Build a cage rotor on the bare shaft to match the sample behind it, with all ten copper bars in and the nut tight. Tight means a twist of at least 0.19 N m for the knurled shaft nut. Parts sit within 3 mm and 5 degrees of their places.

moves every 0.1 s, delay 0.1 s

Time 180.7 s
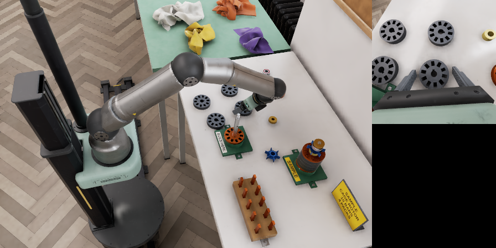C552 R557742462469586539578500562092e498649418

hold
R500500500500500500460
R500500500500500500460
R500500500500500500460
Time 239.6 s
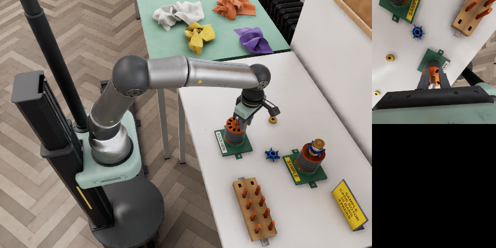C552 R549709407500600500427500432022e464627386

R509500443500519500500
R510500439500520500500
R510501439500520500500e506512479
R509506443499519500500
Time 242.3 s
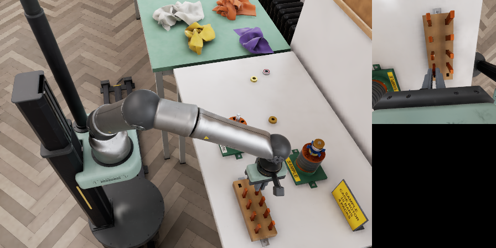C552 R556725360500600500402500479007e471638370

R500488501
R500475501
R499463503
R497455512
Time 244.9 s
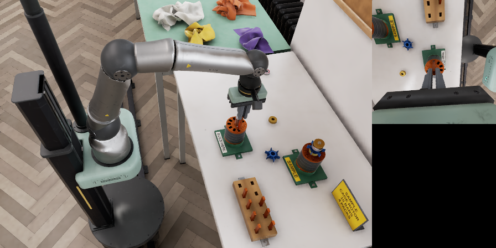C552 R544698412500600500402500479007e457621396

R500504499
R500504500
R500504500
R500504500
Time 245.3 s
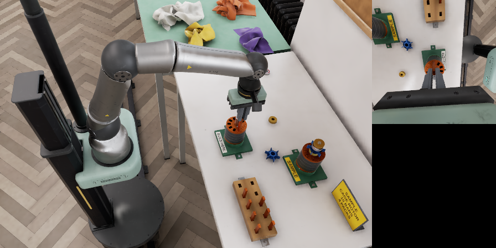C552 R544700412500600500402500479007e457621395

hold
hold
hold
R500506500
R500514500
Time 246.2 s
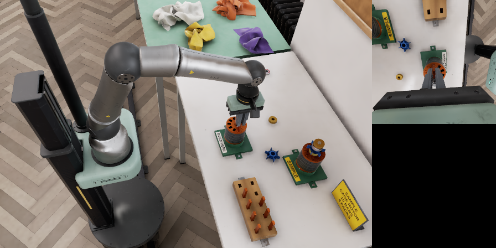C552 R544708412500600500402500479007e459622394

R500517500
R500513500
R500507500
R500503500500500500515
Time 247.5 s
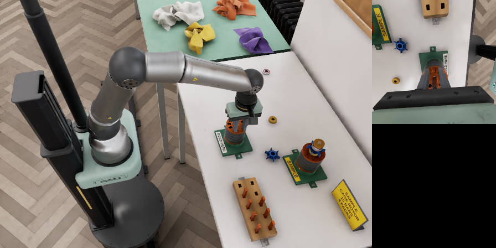C552 R544713412500600500402500479022e461623393

R500487478
R501494463
R502499450
R502500442
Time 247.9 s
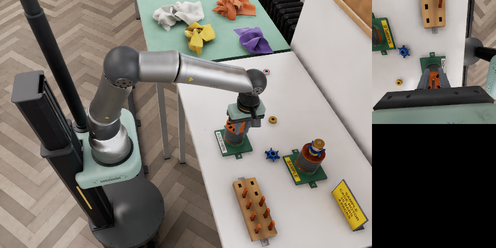C552 R544708402500600500402500479022e459623391

R501500439
R501501439
R501507443e502511475
R502514449
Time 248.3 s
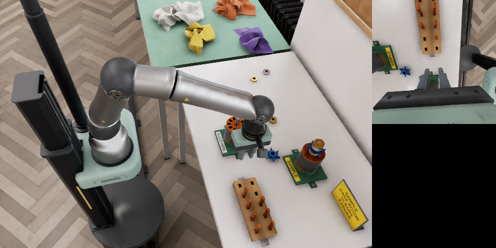C552 R545709373500600500402500479022e458627379

R501523462
R501529476
R500523488
R500513496
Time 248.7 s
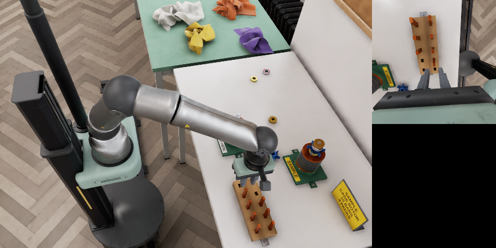C552 R545719358499600500402500479022e461632372

R500505500
hold
hold
hold
hold
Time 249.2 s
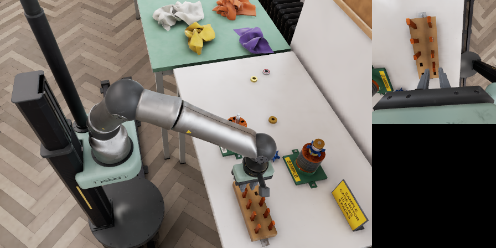C552 R545721358500600500402500479022e461632372

R500503500
R500507501
R500509501
R500509500
R500506499
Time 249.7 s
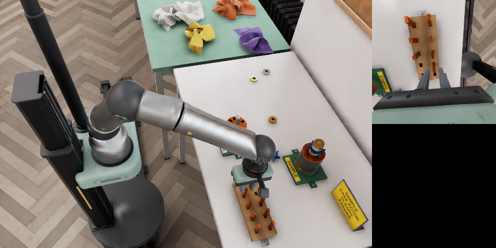C552 R545724358500600500402500479022e462633371

hold
hold
R500500500500500500478
hold
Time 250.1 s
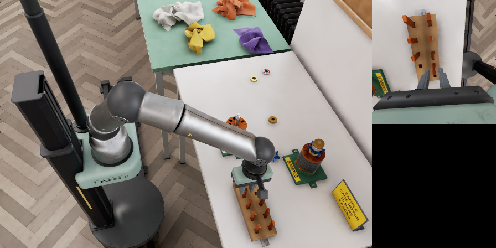C552 R545725358500600500402500479022e462633371

hold
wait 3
R500497500
R500491500
R500479500
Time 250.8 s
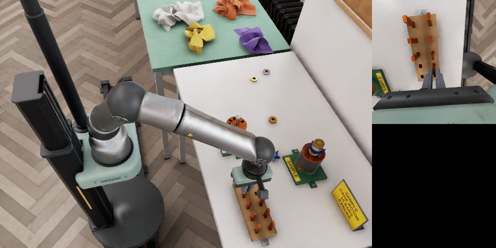C552 R545724358500600500402500479007e462632372

R500467502
R499460508500503500500
R498457516500506500500
R497457531500510500500
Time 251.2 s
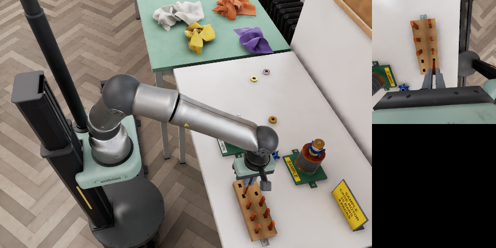C552 R545710360500600500402500482007e458628378

R496459545501514500500
R495467554501517500500
R494478556500519500500e490488526
R494489556500519501500
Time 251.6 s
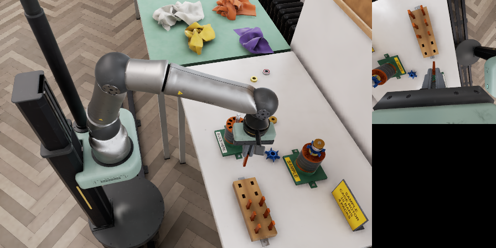C552 R543693380501600500400501505007e453621390

R494496554500518501500
R495499549500516500500
R495500542501513500500
R497503532501510500500
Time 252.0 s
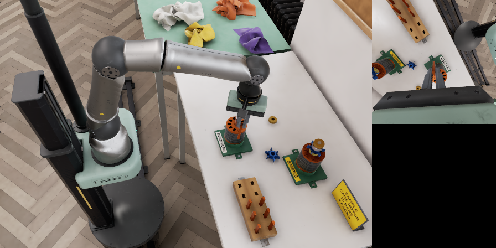C552 R541692401500600499404500528007e452619397

R498506523500508500500
R499509514500505500500
R499510508500503500500
R500508503
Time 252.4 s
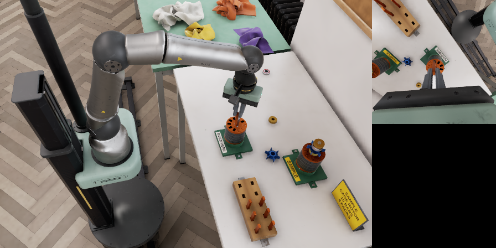C552 R540695412500600500408500540007e452619400

R500504501
R500503500
R500503500
R500502500
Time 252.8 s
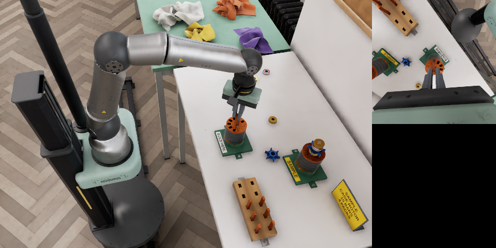C552 R540697413500600500409500541007e452619400

hold
hold
R500501500
R500503500
R500504500
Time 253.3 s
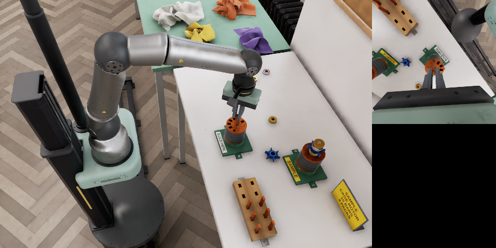C552 R540698413500600500409500541007e453619400

R500505500
R500505500
R500505500
R500503500
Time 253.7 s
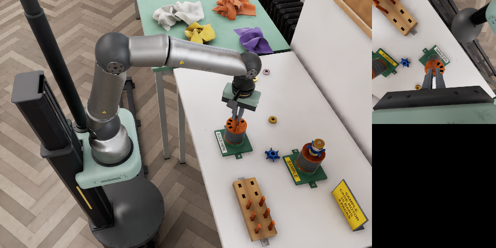C552 R540700413500600500409500541007e453619400

hold
R500500500
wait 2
R500507500
R500514500
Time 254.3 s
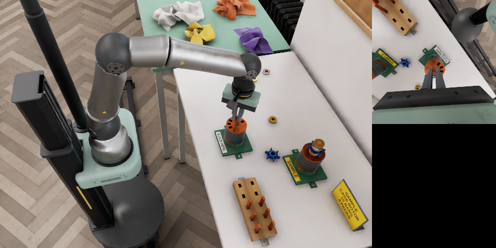C552 R540702413500600500409500541007e454619400

R500517500
R500518500
R500520500
R500519500
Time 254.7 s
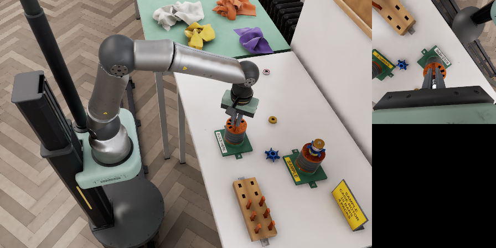C552 R540710413500600500409500541007e456620398

R500516500
R500512500
R500507500
R500503500500500500515
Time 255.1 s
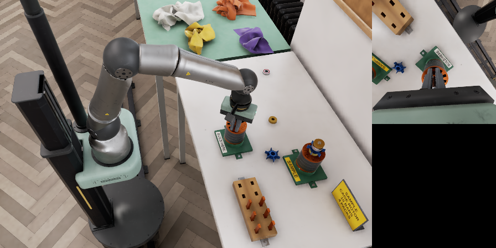C552 R540716413500600500409500541007e458621397

hold
hold
hold
hold
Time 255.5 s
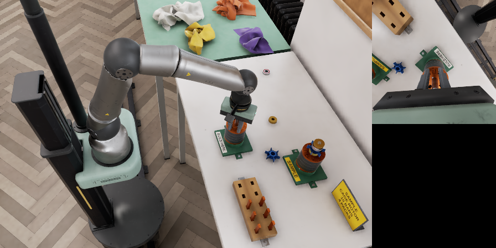C552 R540716413500600500409500541022e458621397

hold
R500496500
R500492500
R501486497500499500500
R502482492501498500500e494499496
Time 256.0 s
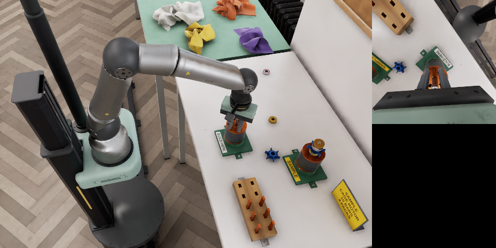C552 R540713412500600500409500541022e457621398

R506486480501494500500
R510494467500490500500
R514499455500487500500
R516500447500485500500
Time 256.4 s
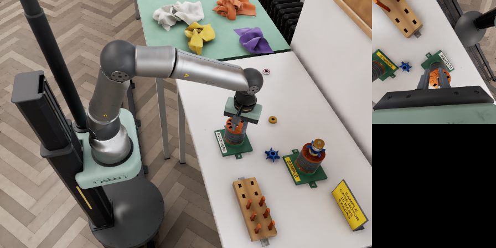C552 R543708402500600500405500530022e458623392

R517500442500484500500
R518500442500483500500
R518501442499483499500
R517502443499483499500e514521468
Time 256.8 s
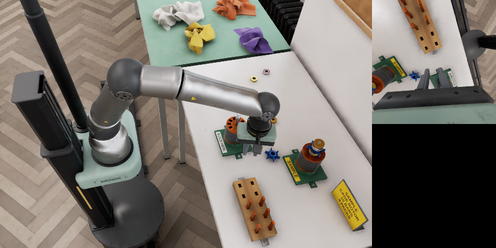C552 R551708376500600501400500505022e464629380

R515507447500485500500
R514516453500487500500
R511524468499490500500
R506528480499494499500
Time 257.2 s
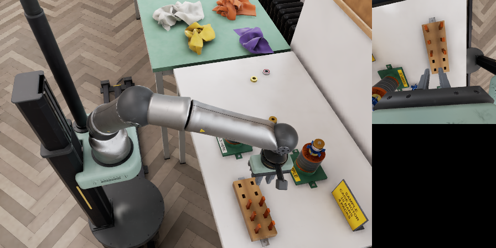C552 R557713354500600500401500483022e470639368

R503522490500497499500
R501513497
hold
R500501500
